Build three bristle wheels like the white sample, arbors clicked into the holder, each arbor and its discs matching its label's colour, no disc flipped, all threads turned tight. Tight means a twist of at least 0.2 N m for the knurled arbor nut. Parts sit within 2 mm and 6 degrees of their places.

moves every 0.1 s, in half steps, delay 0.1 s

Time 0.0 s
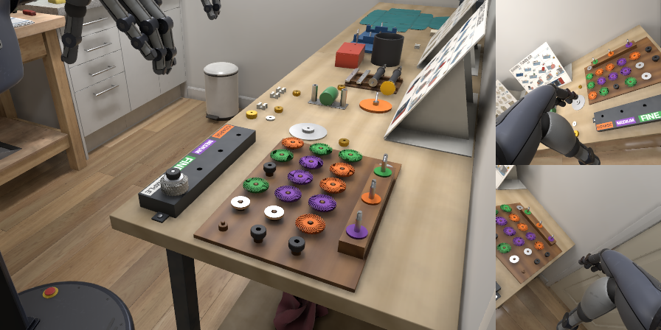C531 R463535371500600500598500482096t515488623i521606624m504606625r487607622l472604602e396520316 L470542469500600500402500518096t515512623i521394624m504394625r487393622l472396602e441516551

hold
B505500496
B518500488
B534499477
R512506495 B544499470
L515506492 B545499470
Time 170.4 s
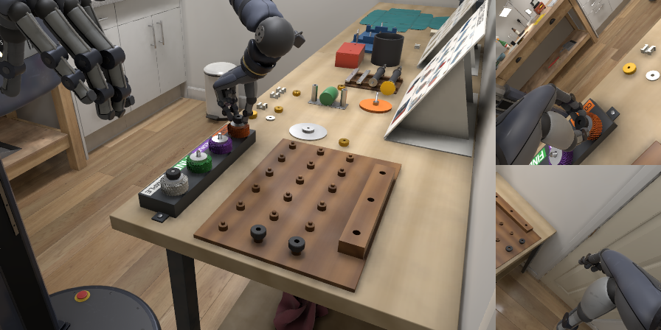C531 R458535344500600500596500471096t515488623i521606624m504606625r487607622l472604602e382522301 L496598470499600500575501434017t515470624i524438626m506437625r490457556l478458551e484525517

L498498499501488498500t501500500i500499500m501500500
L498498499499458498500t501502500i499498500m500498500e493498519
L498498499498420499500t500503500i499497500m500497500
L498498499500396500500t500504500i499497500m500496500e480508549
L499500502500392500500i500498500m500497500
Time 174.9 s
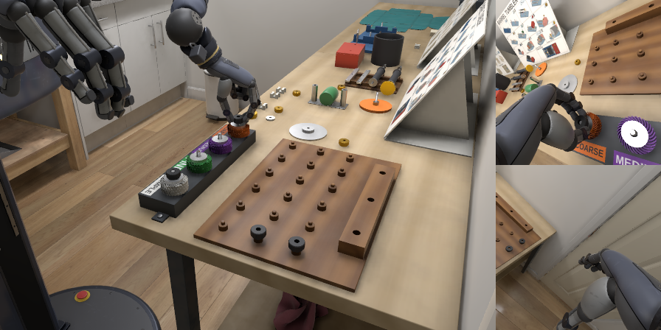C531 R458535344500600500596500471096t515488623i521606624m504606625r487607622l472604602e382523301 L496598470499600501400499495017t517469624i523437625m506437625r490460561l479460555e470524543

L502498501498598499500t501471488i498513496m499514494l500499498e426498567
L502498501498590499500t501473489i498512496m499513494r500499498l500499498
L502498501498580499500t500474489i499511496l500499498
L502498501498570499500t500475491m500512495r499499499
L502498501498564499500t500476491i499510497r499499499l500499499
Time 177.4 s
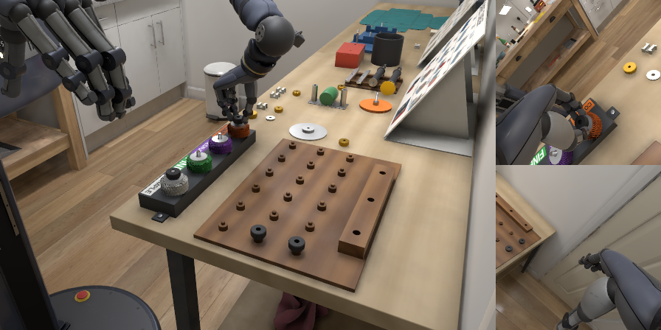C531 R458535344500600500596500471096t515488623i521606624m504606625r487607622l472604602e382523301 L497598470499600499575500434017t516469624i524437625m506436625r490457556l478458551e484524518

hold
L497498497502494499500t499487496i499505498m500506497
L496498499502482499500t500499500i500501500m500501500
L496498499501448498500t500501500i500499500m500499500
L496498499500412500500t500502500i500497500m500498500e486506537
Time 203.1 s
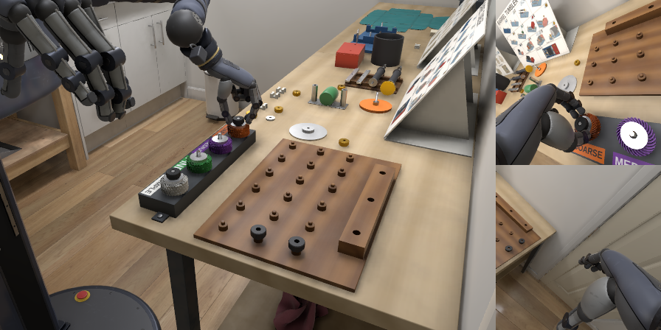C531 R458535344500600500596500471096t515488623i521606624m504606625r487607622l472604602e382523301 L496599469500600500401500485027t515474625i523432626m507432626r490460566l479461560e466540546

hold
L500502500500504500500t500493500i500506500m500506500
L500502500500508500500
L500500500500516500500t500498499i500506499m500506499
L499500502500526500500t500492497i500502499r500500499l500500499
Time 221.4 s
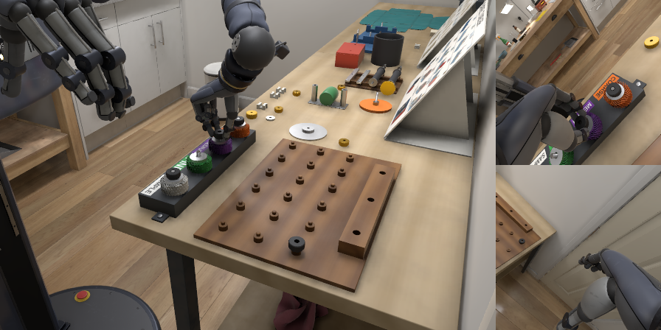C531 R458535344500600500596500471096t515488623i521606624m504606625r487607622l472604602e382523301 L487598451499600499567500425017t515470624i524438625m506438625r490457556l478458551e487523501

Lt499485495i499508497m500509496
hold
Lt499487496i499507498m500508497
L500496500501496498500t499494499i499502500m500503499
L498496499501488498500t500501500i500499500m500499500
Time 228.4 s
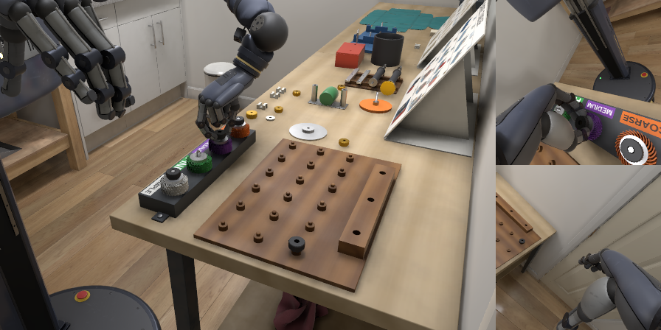C531 R458535345500600500596500471096t515488623i521606624m504606625r487607622l472604602e382523301 L486598452500600499596500529017t516470624i524438625m506437625r490457556l478458551e481526523

L499498498502608501500t498481493m500510496e524482413
L499496498502610501500
L499496498502610499500e512488435
L499496498502602499500
L499496498502564499500e503486466
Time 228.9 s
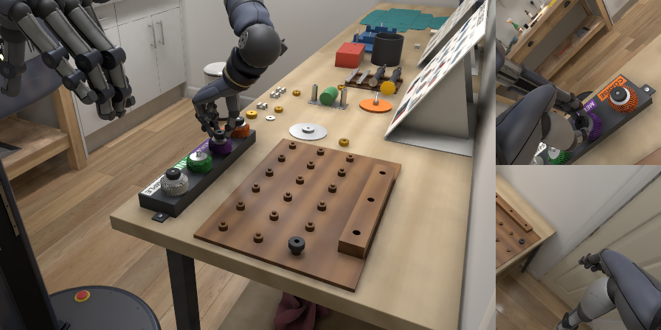C531 R458535344500600500596500471096t515488623i521606624m504606625r487607622l472604602e382523301 L487598451500600499577500436017t515470624i524438625m506437626r490457556l478458551e487523503

L499496498502526501500t499480493i498509497
hold
hold
L496498499501494498500t499484496i499507498m500509497
L496498499501482498500t500495499i500502499m500503499
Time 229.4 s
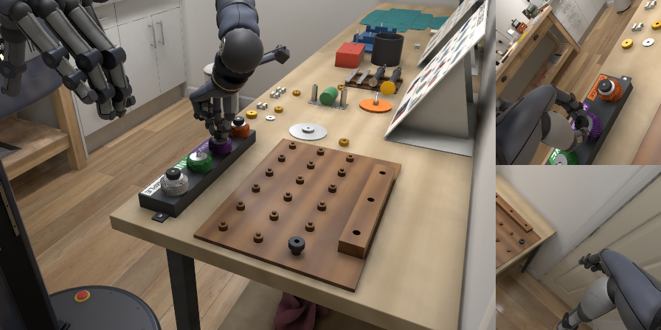C531 R458535344500600500596500471096t515488623i521606624m504606625r487607622l472604602e382523301 L487598451499600500555500417017t515470624i524438625m506436626r490457556l478458551e487521499

L498498499501446498500t500501500i500499500m500499500
L498500499500410500500t500502500i500498500m500498500e496512538
L498500499500394500500t500503500i500497500m500497500
L500498500500392500500t500503500i500497500m500497500
L499498502500392500500e480510580
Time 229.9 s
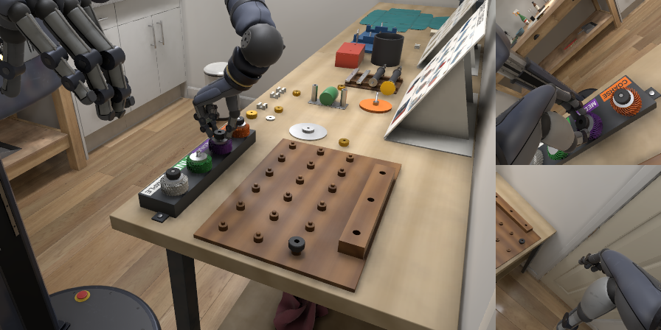C531 R458535344500600500596500471096t515488623i521606624m504606625r487607622l472604602e382523301 L487598451500600500592500460023t515473624i525435625m507434626r490457556l478458551e486524507

L499500502500392500500t500501500i499498500m500498500r500501502l500501501
L499500502500392500500m500499499r500502503l500502504e466500586
L497502503500392500500r500503504l501503504e456492592
L499500502498390499500r500501506l501501505
L500498500498392499500r500500504e449484581
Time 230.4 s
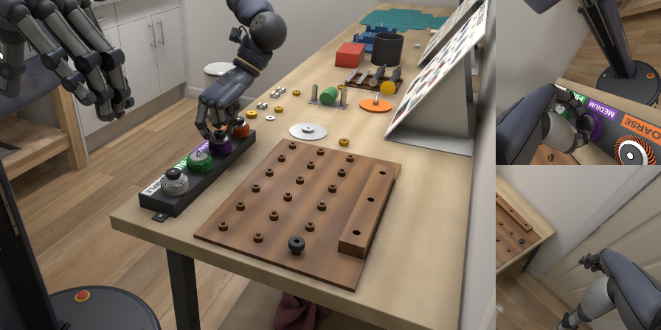C531 R458535344500600500596500471096t515488623i521606624m504606625r487607622l472604602e382523301 L487598451500600501583499556028t515475624i524432625m507431625r490459559l478460554e479524529

L498498501498402499500m500501500r500500502l500500503
L498500501500412500500r500500502
L498502499500422500500r500500502l500500502e474468526
L501500498500432500500r500500502
L501498498500440500500l501500501e486484513
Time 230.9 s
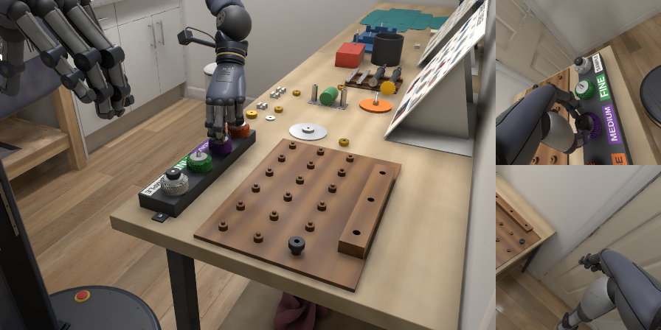C531 R458534344500600500596500471096t515488623i521606624m504606625r487607622l472604602e382523301 L486598452500600501510499599027t515475624i524432625m507432625r490459564l478461558e468519544

L498500499500444500500r500501501e486516519
L498500501500442500500e485538523
L499500502500436500500
L502500501501432498500
L502498499501426498500
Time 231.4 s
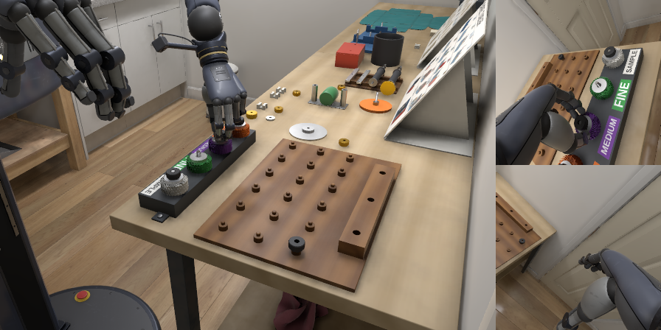C531 R458535344500600500596500471096t515488623i521606624m504606625r487607622l472604602e382523301 L486598452499600501457499590027t515475624i524432625m507432625r490460566l479461559e465522548

L503500497500414500500
L502500499498404499500
R500500500 L502500499501396498500e563520416
L501500498501392498500
L501498498500390500500e560520386
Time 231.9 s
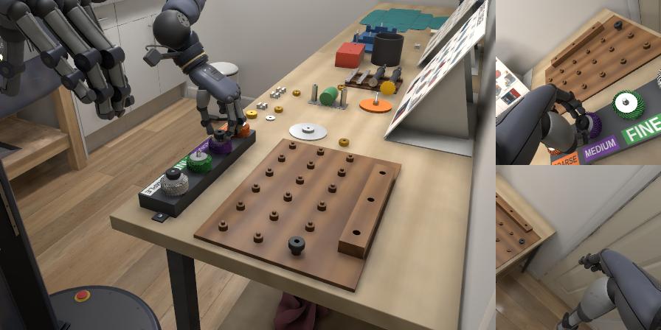C531 R458534344500600500596500471096t515488623i521606624m504606625r487607622l472604602e382523301 L486598452499600500405500531027t515475624i524432625m507432625r490460566l479461559e474529537

L501500498502390501500e552516388
L500500500504390501500e544484386
Re500498500 L498500499504400501500e530458398
L500498500502440501500e515462440
L499500502502478501500
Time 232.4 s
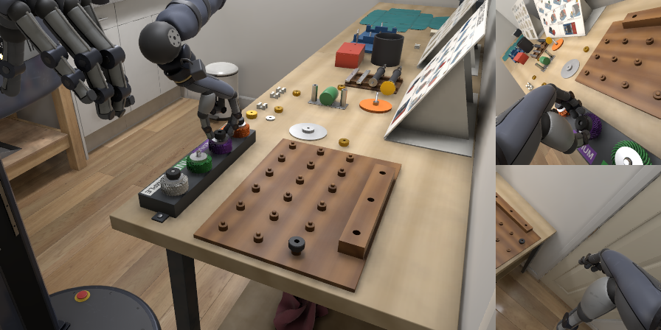C531 R458535344500600500596500471096t515488623i521606624m504606625r487607622l472604602e382523301 L487598451500600499421500438027t515475624i524432625m507432625r490460566l479461559e486528510

L499500504
hold
hold
Lt500499500i500501500
L501500498500504500500t500495500i500505500m500505500
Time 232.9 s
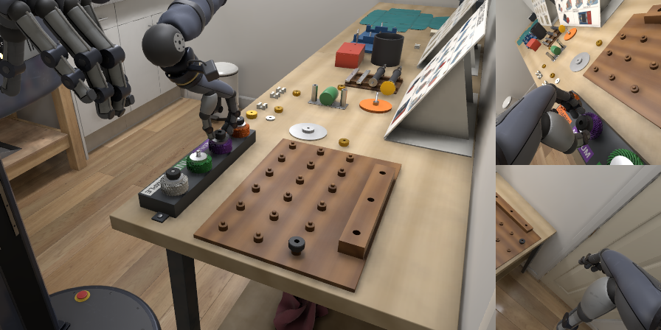C531 R458534344500600500596500471096t515488623i521606624m504606625r487607622l472604602e382523301 L486598451500600500428500431027t515475624i524432625m507432625r490460566l479461559e486526507

L500500500500508500500
L499500502500516500500t500495500i500505500m500505500
L499500502500526500500t501494498i500502499m499502499
L500500500500558500500t502481494i499508497m499507496r500499498l500500498
L500500500500588500500t503470488i498513495m499512494r500500497e479474567
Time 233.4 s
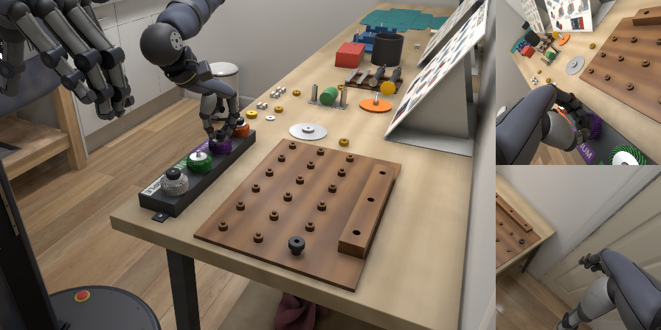C531 R458535344500600500596500471096t515488623i521606624m504606625r487607622l472604602e382523301 L487598451500600500420500440020t515471625i524437625m506436625r490460566l479461559e486525509

L499500502500604500500t502469487i498514495m500514494r500500497l501500497
L501498502500608500500t502469487i497514495m500514494r500500497e454474606
L502500501499608502500m500515494r500500497l501499498
L502500501498606501500r500500497l500500498e437482601
L502500501498604499500t501470487m499514494r500500497l500500498
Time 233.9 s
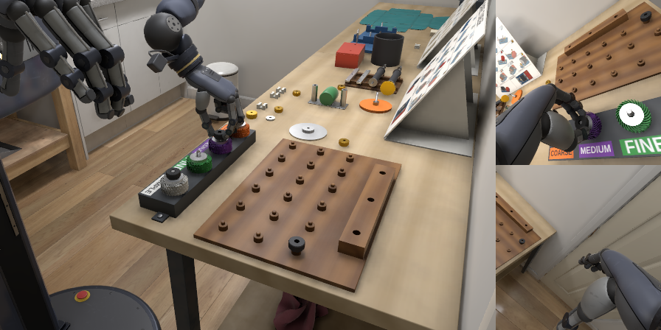C531 R458534344500600500596500471096t515488623i521606624m504606625r487607622l472604602e382523301 L486598451499600501404499527016t516469624i523438625m506437624r490460561l479460556e477520532

L500500500500598500500t501473489i499512496m499512495l500500498
L502500501499578502500t500475490i499511496r500499497l500499498e475464524
L502500501498556501500t500477491m500512495l500499498
L502500499498544501500t499478492i498510497m500511496
L502500499500540500500t499481494i498508498m500509497r499499499l500499499
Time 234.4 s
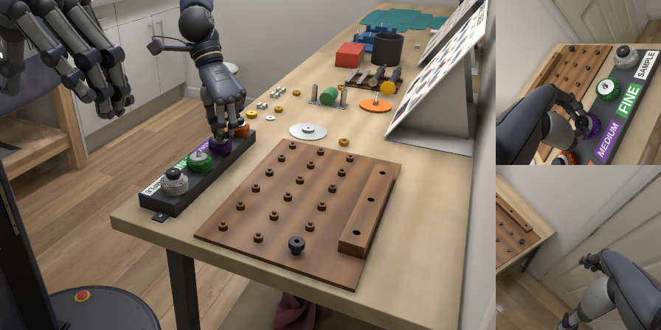C531 R458534344500600500596500471096t515488623i521606624m504606625r487607622l472604602e382523301 L486598451500600501450499587016t516469624i524438625m506437625r490459557l479459552e467512543

L502498501500538500500t499483495i499506498m500508497l500499499e505460474
L502500501500538500500t499481494i499508498r500499499e504484487
L502500499500538500500m500509496r500498499e501512502
L502500499500540500500t500479492i498508497e502542515
L502500499500540500500t499480493e503558518
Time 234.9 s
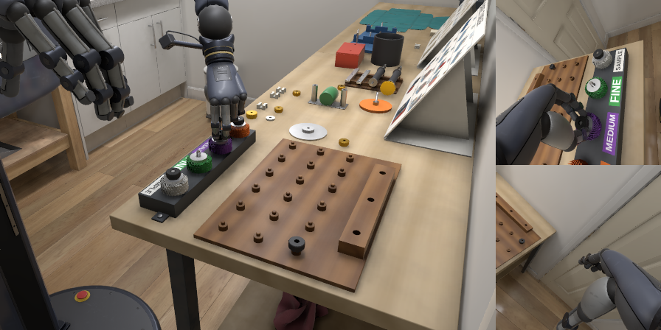C531 R458535344500600500596500471096t515488623i521606624m504606625r487607622l472604602e382523301 L486598451500600500484500599017t515470624i524439625m506437625r490458556l478458551e468506540

L502500499500540500500e505558514
L502500499500544500500t500477492i498510497m500510496e507556506
L502500499500566500500t500475490i498511496m500511495e517560490
L502500499500592500500t500474490
L501498498499606502500
